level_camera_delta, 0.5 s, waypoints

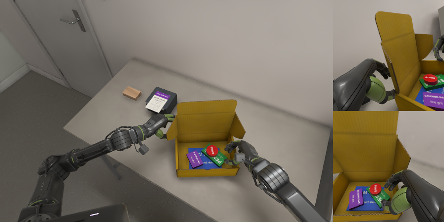R 164 765 345, -52 83 20, 33 -2 94, 30, tips 15 25 124, 24 69 125, 6 70 125, -10 40 66, -22 39 60. L -37 749 457, 61 78 13, -50 51 -70, 35, tips 15 -21 125, 23 -71 126, 6 -72 125, -10 -40 66, -22 -39 60. Base. Camera 874, -7 80 60, 100 9 0

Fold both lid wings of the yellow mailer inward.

R497500498499497498492t500504500i500495501m500495500r500500499l500500500 L494498501500500500492t500496499i500504500m500505500r500500500l500500500 B500500500
